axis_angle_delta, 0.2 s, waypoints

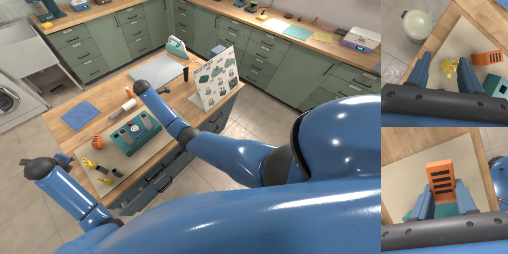R 640 -73 1049, 9 -33 -94, -97 -24 0, 37. L 499 444 1036, 44 24 -87, 73 -66 18, 47. Base. Camera 94 -25 1710, 49 -19 -85, -36 -93 0

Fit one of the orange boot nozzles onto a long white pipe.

right position: 0.8 1.5 4.8; rotation: -0.04 0.02 1.00 13.0; gripper: 2.8
left position: 0.0 0.0 0.0
base: 0.0 0.0 0.0
